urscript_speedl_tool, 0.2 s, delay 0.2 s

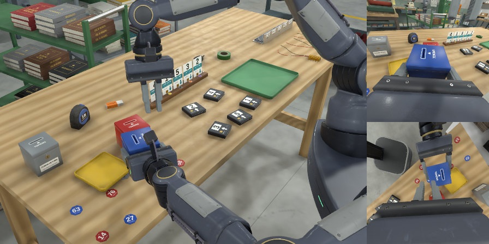R -74 481 753, 7 96 -26, -97 0 -26, 17. L -108 589 722, -38 26 89, 92 -1 40, 80. Camera 700, 0 57 82, 100 0 0

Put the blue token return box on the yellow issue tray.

speedl(in_tool([-0.070, -0.058, -0.050, 0.00, 0.00, 0.00]), a=5) # right
rq_move(215) # right
speedl(in_tool([-0.007, -0.106, 0.120, 0.66, 0.03, -0.18]), a=5) # left
rq_move(88) # left
